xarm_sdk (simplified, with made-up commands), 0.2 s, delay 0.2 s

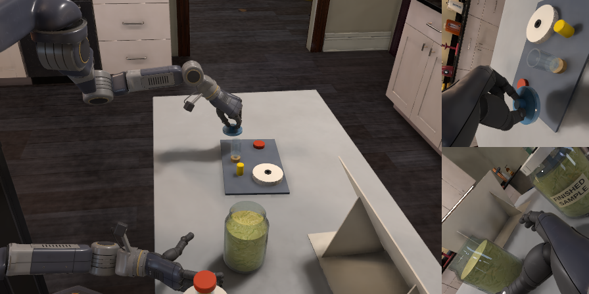R 521 41 89, 64 77 -3, 77 -64 0, 96, tips 15 -24 116, 21 118 117, 4 118 118, -13 119 114, -28 115 94. L 394 604 97, 4 39 -92, -100 10 0, 6, tips 16 -33 124, 15 -64 125, 7 -45 64, -10 -42 57, -22 -42 51. Base. Camera 766 -584 856, -27 78 -57, 94 34 2
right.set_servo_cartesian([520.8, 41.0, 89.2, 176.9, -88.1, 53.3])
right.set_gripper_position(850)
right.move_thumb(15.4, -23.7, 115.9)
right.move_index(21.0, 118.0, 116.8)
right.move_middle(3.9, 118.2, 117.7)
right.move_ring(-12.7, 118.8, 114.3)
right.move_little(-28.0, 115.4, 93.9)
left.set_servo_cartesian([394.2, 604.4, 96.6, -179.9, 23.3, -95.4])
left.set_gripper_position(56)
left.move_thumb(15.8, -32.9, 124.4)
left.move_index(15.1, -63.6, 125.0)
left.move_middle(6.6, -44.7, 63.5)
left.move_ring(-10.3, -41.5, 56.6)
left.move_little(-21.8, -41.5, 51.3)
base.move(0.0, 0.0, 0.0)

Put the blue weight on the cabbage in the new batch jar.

right.set_servo_cartesian([520.8, 41.0, 89.1, 176.6, -88.1, 53.6])
right.move_thumb(15.6, -23.8, 115.7)
right.move_index(20.9, 118.1, 116.8)
right.move_middle(3.9, 118.6, 117.6)
right.move_ring(-12.7, 119.0, 114.5)
right.move_little(-27.8, 115.3, 94.1)
left.set_servo_cartesian([419.0, 544.1, 173.8, -179.8, 23.0, -107.5])
left.set_gripper_position(0)
left.move_thumb(16.4, -45.1, 120.3)
left.move_index(17.2, -51.4, 121.9)
left.move_middle(6.6, -44.9, 62.5)
left.move_ring(-10.6, -43.0, 56.4)
left.move_little(-21.2, -41.1, 51.8)
base.move(-0.2, 0.0, 0.0)
